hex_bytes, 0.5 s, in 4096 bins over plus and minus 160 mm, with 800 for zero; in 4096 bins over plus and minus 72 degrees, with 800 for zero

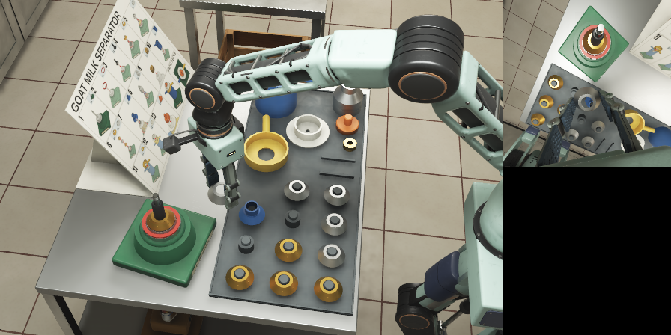R -74 998 758, 1 100 1, -58 0 82, 55. Base. Camera 2028, -1 78 63, 100 2 0

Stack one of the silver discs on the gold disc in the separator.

C729FD5D97FA8017F3A2D800800800
